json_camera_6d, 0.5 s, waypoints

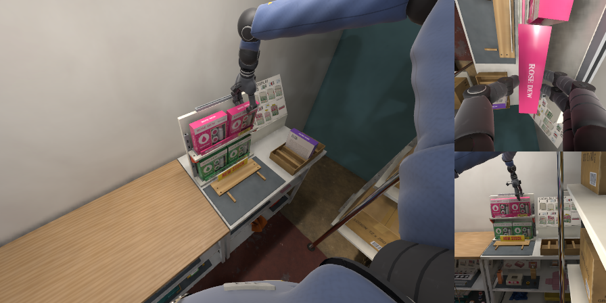R 83 -228 856, 0 52 85, -61 -67 42, 38, tips 0 -31 176, 15 30 177, -15 30 178. Base. Camera 1744, 0 -69 -72
{"arm": {"position": [0.083, -0.228, 0.856], "rotation": [-0.793, 0.521, -0.316, -0.610, -0.673, 0.418], "gripper": 0.038, "thumb": [0.000, -0.031, 0.176], "index": [0.015, 0.030, 0.177], "middle": [-0.015, 0.030, 0.178]}, "base": [0.000, 0.000, 0.000]}

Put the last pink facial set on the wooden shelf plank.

{"arm": {"position": [0.083, -0.224, 0.861], "rotation": [-0.793, 0.521, -0.317, -0.610, -0.675, 0.416], "gripper": 0.027, "thumb": [0.000, -0.028, 0.175], "index": [0.015, 0.028, 0.177], "middle": [-0.015, 0.028, 0.177]}, "base": [0.000, 0.000, 0.000]}
